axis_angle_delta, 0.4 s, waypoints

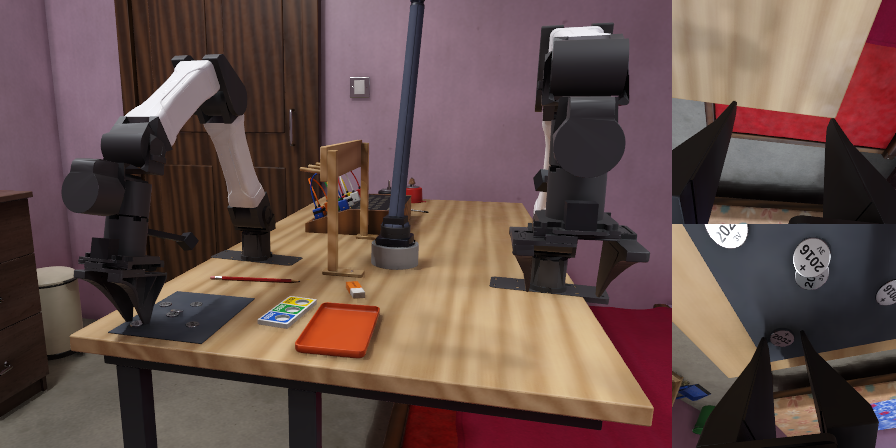R 459 -282 17, 25 0 -97, -4 100 -1, 28. L 396 296 111, 0 2 -100, -5 100 2, 75. Camera 1033 237 304, -92 -33 -20, -34 94 0

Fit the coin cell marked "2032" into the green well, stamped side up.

right position: 0.1 0.1 -0.2; rotation: 0.96 -0.24 0.13 0.2; gripper: 2.4
